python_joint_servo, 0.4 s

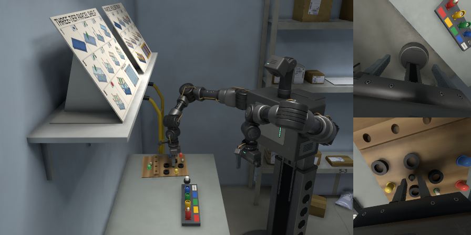R joints 87 68 -120 101 -58 -7 -32, 408 -502 37, 0 0 -100, -45 -89 0, 28. L joints 119 17 -103 134 -68 16 -153, 369 117 286, 0 0 -100, 0 -100 0, 110. Torso joints 749. Base. Camera 1267 1041 1060, -46 -80 -37, -87 50 -1
right.servo_j([1.519, 1.179, -2.100, 1.759, -1.005, -0.117, -0.554])
right.gripper.move(0.028)
left.servo_j([2.070, 0.300, -1.803, 2.346, -1.180, 0.284, -2.664])
left.gripper.move(0.110)
torso.move(0.749)
base.move(0.000, 0.000, 0.000)

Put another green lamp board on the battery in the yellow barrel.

right.servo_j([1.493, 1.171, -2.098, 1.742, -0.980, -0.124, -0.563])
left.servo_j([2.071, 0.300, -1.802, 2.345, -1.180, 0.288, -2.665])
torso.move(0.748)
